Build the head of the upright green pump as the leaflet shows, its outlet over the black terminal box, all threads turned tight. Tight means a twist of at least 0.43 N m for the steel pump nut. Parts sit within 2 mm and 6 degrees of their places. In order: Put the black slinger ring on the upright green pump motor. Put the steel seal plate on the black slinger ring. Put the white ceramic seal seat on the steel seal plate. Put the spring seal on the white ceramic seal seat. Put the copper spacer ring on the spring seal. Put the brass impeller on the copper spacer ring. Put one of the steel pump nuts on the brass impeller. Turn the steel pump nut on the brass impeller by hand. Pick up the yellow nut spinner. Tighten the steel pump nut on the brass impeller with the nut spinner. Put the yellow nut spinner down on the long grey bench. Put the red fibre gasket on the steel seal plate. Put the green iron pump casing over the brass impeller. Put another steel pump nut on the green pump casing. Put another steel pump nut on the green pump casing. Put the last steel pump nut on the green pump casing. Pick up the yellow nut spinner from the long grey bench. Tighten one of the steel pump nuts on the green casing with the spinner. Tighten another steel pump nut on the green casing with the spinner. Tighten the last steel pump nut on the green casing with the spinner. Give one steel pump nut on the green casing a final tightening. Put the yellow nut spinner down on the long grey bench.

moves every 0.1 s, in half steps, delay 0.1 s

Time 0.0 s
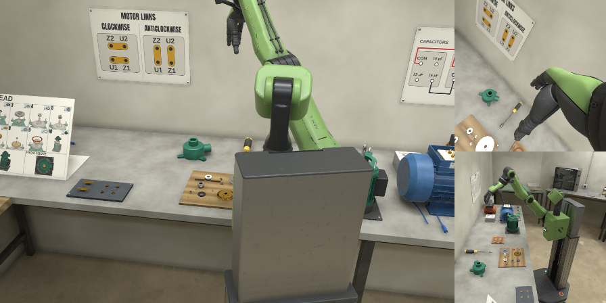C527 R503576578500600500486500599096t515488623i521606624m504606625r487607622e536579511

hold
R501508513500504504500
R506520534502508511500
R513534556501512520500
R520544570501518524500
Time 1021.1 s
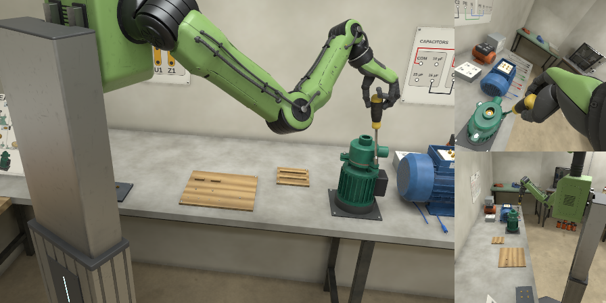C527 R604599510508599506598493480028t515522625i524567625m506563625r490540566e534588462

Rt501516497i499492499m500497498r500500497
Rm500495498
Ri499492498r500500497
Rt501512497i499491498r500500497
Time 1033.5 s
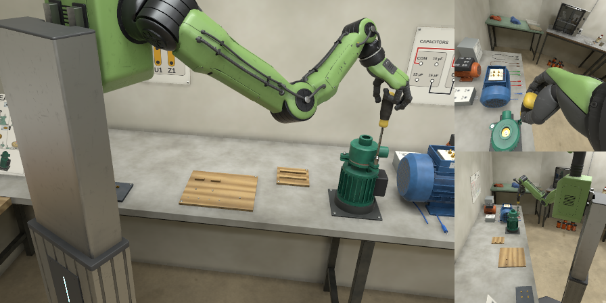C527 R612598514508596527585507447041t515519624i523574625m506575625r490541566e536583467

R503498508455422517500
R502498507456418509500
R499500508458418503500
R495500509459418495500
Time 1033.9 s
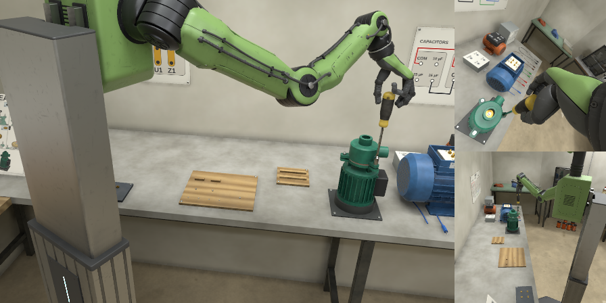C527 R613598514492599492600508498041t515519624i523574625m506575625r490541566e539576475

R492502510457418488500
R491502507458420482500
R491502507459424478500
R490504505466438476500
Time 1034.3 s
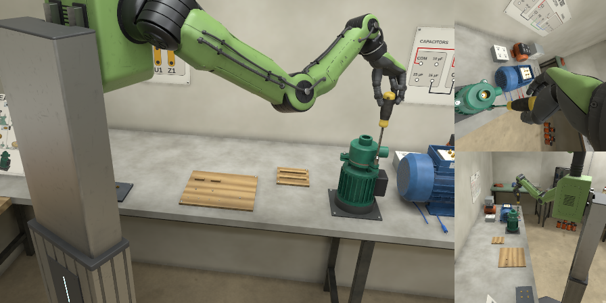C527 R612598515515592463586507551041t515519624i523574625m506575625r490541566e537580474

R492504503476456480500
R496502500485476488500
hold
hold
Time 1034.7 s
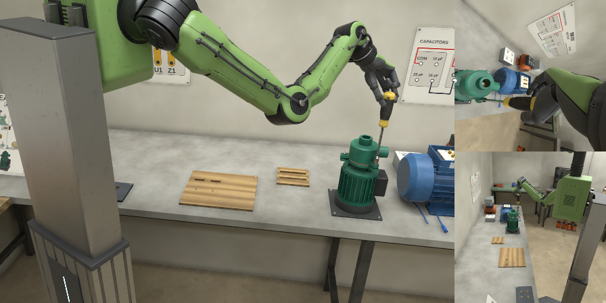C527 R612598515536582457569507572041t515519624i523574625m506575625r490541566e533586470

hold
Rt500505500i500496500m500495500
hold
Ri500496500
Rt500504500i500496500m500495500
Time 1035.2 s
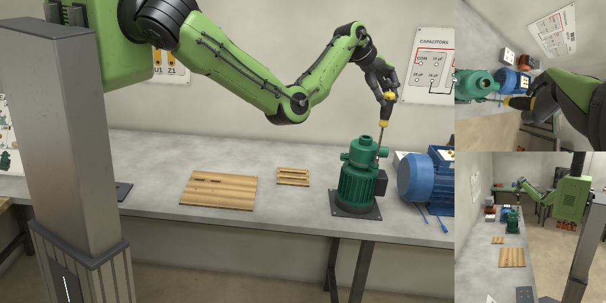C527 R612598515536583457570507572034t515522624i523571625m506571625r490541566e533586470

Rt500504500i500496500
Rt500504500i500496500m500495500
Rt500499500i500496500m500501500
Ri500496500m500501500
Rt500509498i500498499m500496498
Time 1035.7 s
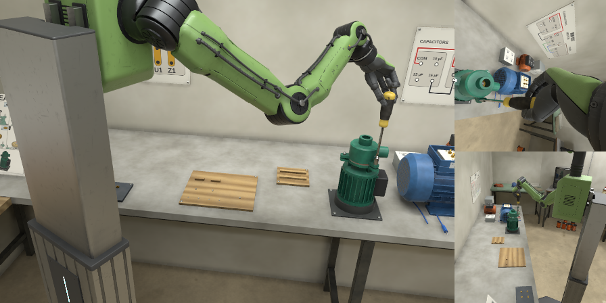C527 R612598515536583457570507571028t515524625i523566625m506568625r490541566e533586470

Rt501518496i499496499m500492498r500500497
hold
Rt501514497i499494499r500500497
Ri499493498m499492497r500500497
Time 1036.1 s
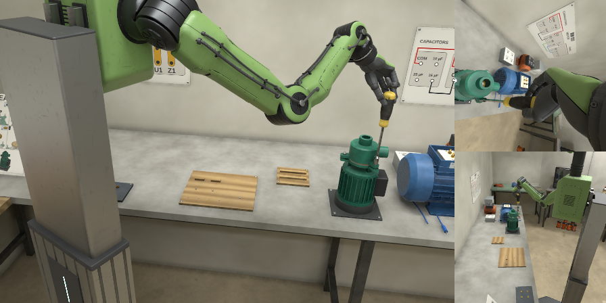C527 R612598515536583457570507572025t515527624i523567626m507568626r490541563e533586470

hold
Rr500500497
hold
Ri500494498r500501497
R500500500504504501500
R502498501508514507500
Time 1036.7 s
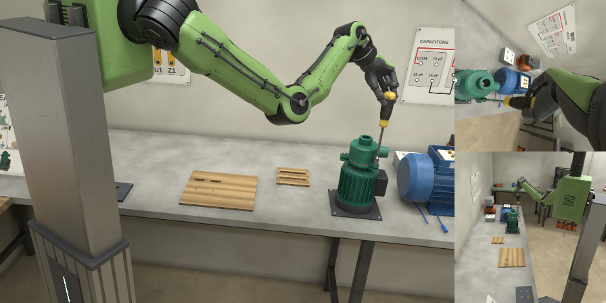C527 R612598515536583457570507571025t515527624i523566625m506567625r490541558e533586470

R505498498518532515500t501514496r500501498
R510498497529556524500
R510498495539572526500
R508498495543580521500t501515496i499494499r500501499
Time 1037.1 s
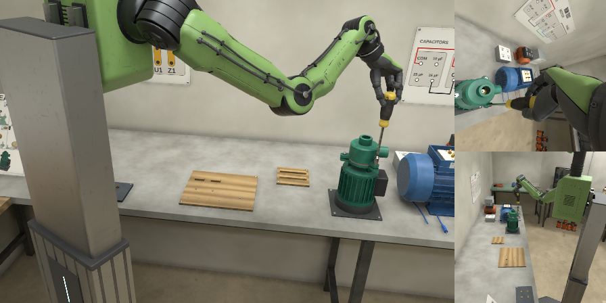C527 R612598515513592464587508549024t515527624i524565625m506567625r490542556e536582474

R507500492538574512500t501516496
R505500493529558507500t501518495i499493498m501492498
R501500496518538503500t501520494m500491498
R500502500508518501500i499493498
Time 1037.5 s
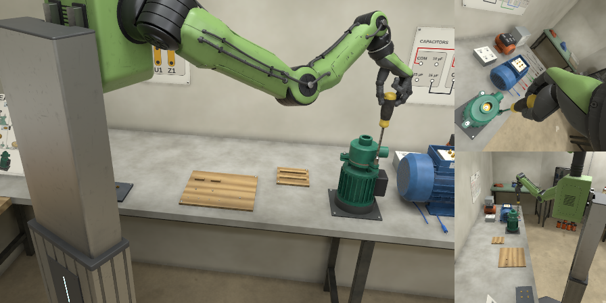C527 R613598514492599487599508506024t515527624i523565625m506566624r490543555e539576476

hold
hold
R499502502506510500500
R500502500513524501500
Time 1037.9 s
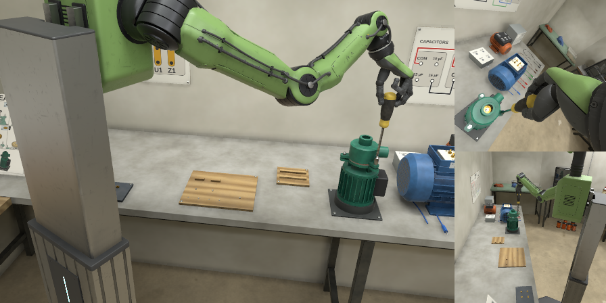C527 R613598514492599490600508501024t515527624i523565625m505566624r490543555e539576475

R501502498522542498500
R499502497530558494500
R497502497536566490500
R495502496538564485500
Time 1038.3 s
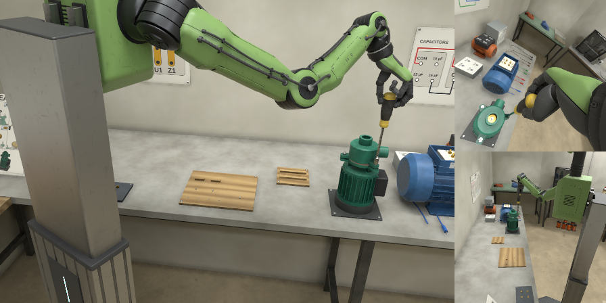C527 R612598514495599509595508470023t515527624i523564625m505566624r490543555e539577473

R493504495543560476500
R491506495546554470500
R491506496543538467500
R494506498537524471500
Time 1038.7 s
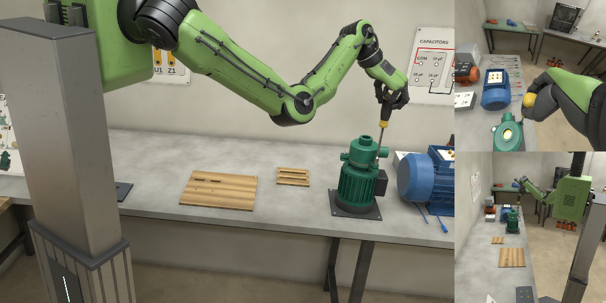C527 R612598513521591536577507437023t515527624i523564625m506567624r490543555e536585465

R497506501522510481500
R500504504509504493500
hold
hold
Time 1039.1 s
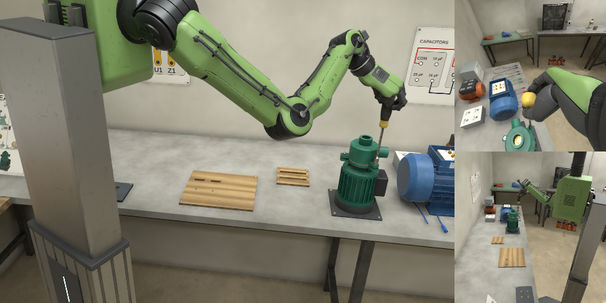C527 R612598513534583545574507433023t514527624i523564625m506567625r490543555e533589457

Rt502515496i499495498m500493498
Rt501505499i500498500m500497500
Rt500499500i500501500m500501500
Rt500498500i500502500m500502500
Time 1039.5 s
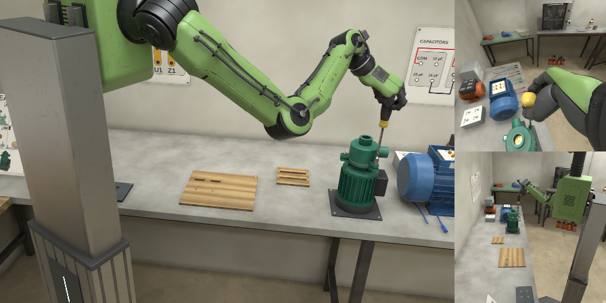C527 R612598513534583545573507433025t514526624i524565625m506567625r490543555e533589458

Rt500497500i500504500m500503500
Rt500496500i500505500m500504500
Rt500494500i500507500m500506500r500498504
Ri500506500m500504500r500497506
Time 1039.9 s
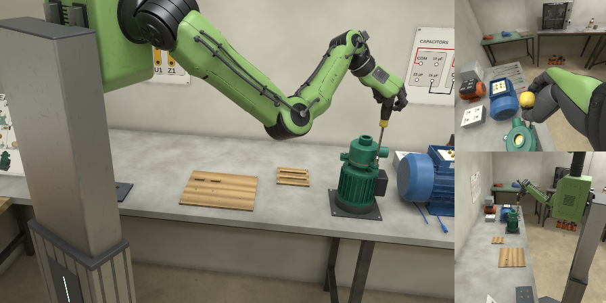C527 R612599513534583545574507433033t514522624i524569625m506571625r490543555e532589458

Rt501497500r500497507
Rt501499500r500499506
Rr500500505
hold
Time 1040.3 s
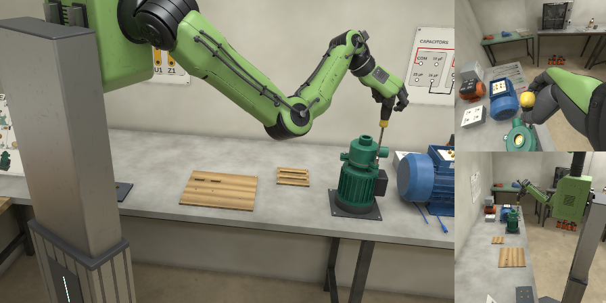C527 R612598513534582546574507433041t515519624i524574625m506574625r490540564e532589458

hold
R500498500497498503500
R501498503490496509500
R503496503480490518500
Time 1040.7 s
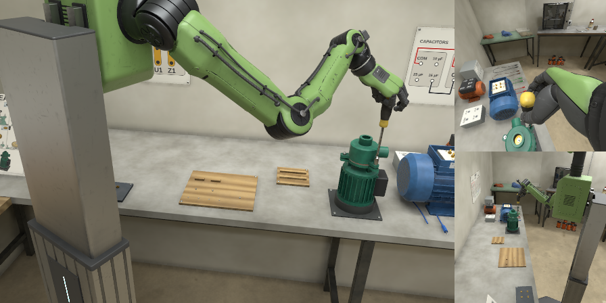C527 R612598513532584544574507433041t515519624i524574625m506574625r490540566e533589458

R506496507471480525500
R507496509461462530500
R508496507454444532500
R508496507451430526500
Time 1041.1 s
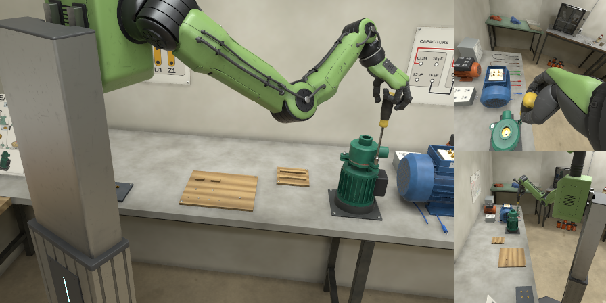C527 R613598514504597523587508452041t515519624i524574625m506574625r490540566e537581470

R503498508454422519500
R501498509456418509500
R498498510457416501500
R496500509457416494500
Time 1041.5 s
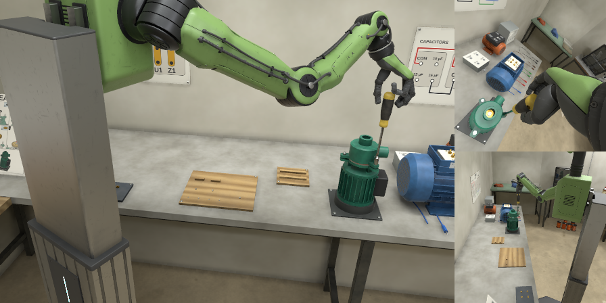C527 R613598514492599492600508498041t515519624i524574625m506574625r490540566e539576475

R492502510457418490500
R491504507457420484500
R489504506459424478500
R490504505466438476500
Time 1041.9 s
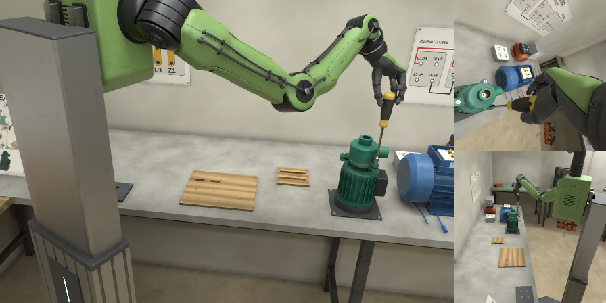C527 R612598515514592463586507551041t515519624i524574625m506574625r490540566e537580475

R492502503476456478500
R497500501488476487500
hold
hold
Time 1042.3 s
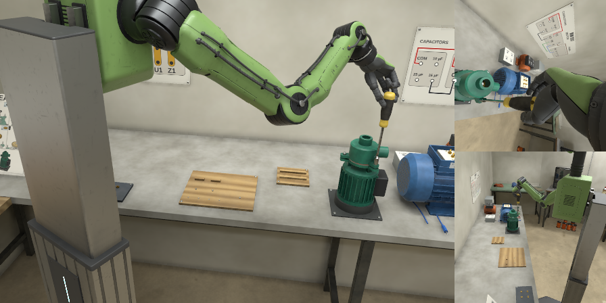C527 R612598515537583457569507572041t515519624i524574625m506574625r490540566e533586470

hold
Rt500505500i500496500m501497500
R498500499500500500500m501496500
Rt500505500i500496500m500496500
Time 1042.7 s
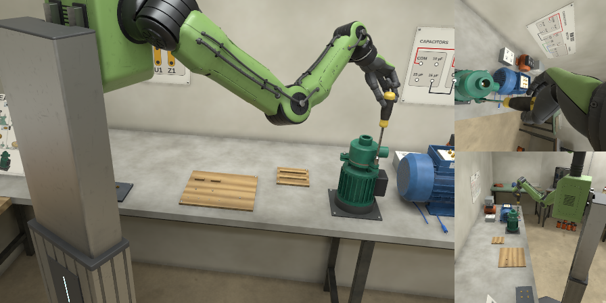C527 R612598515536583457570507572037t515521624i524572625m506573625r490540566e533586470

Rt500504500i500496500m500496500
Rt500504500i500496500m500496500
Rt500499500i500496500m500496500
Rt500505499i500499500m500499500
Rt501514497i499496499m500497499r500500498
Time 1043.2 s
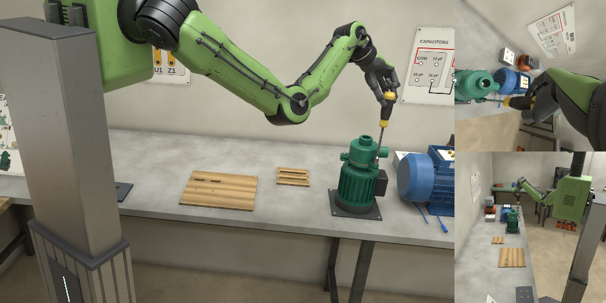C527 R612598515536583457570507572030t515523625i524568625m506568625r490540566e533586470

Rt502522494i499493498m499494497r500500497
Ri499491497m499492496
Rt502520494i499489497m500489496r500500497
Rt501519495r500500497
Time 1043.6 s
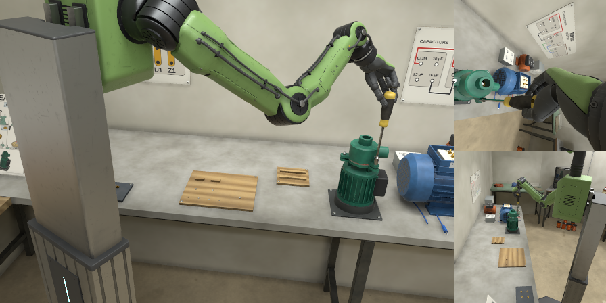C527 R612598515536583457570507572027t515527624i524568625m506569625r490540563e533586470

Rm500490497
Rr500501497
hold
hold
R502500501504508506500r500501497
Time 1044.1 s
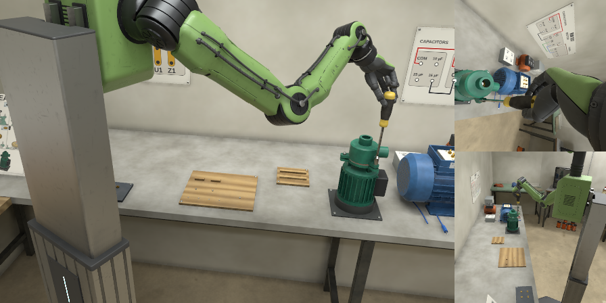C527 R612598515536583457570507572027t515526624i524568625m506568625r490541559e533586470

R503498499513522511500
R507498498524544520500
R510498495535566526500
R509498493542578525500
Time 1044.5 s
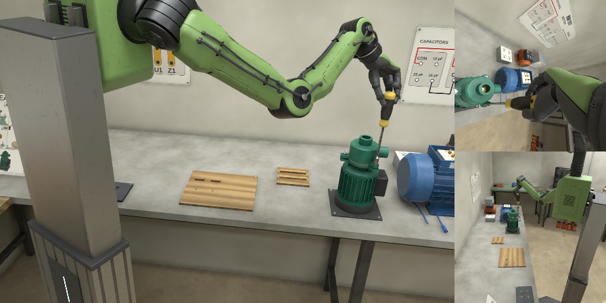C527 R612598515518591462583507555027t514526624i524568625m506568624r490542556e535583473

R507498492540578518500t503520494r500501500
R505498493535566509500
R501500496526550504500
R501500498515528501500
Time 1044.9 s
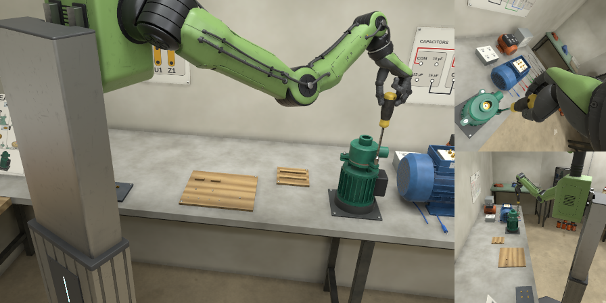C527 R613598514494599485599508510027t514526624i524567625m506568624r490543556e539576476

hold
hold
hold
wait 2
R500502506
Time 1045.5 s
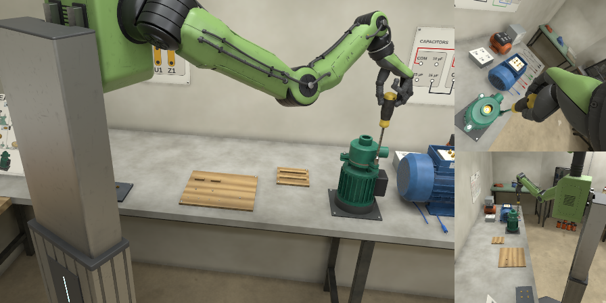C527 R613598514492599489600508502027t515526624i524567625m506568624r490543556e539576475

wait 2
Rt503521494m500492499
hold
R500502504502502501500
R501502503506510500500
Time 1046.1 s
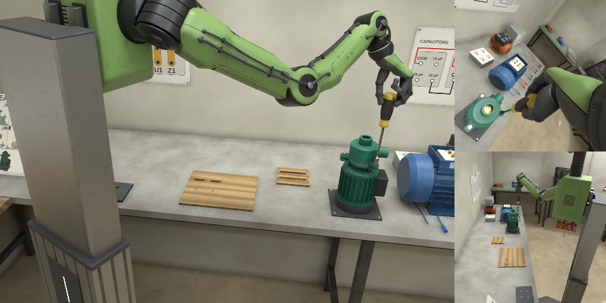C527 R613598514492599490600508502027t515526624i524567625m506568624r490543556e539576475

R500502500513524501500
R499502497522542498500
R500502496532558495500
R498502495536566490500
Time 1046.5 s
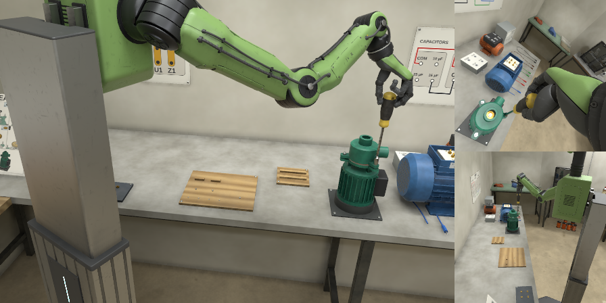C527 R612598514493600502598507482027t515526624i524567625m506568625r490543556e539577474

R496502494540566485500
R493504495543560478500
R493506495546554470500
R493506497543538467500
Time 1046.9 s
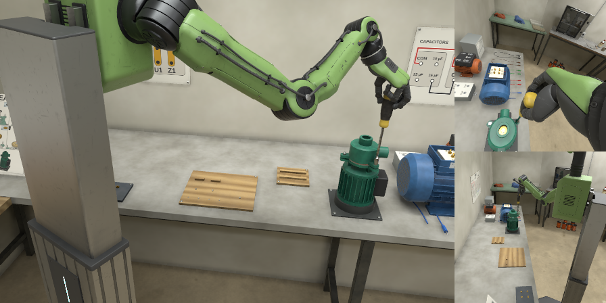C527 R612598513513595530582507443027t515526624i524566625m506568625r490543556e537582468

R493506497537524471500
R496504499522512483500
R501504503509504493500
hold
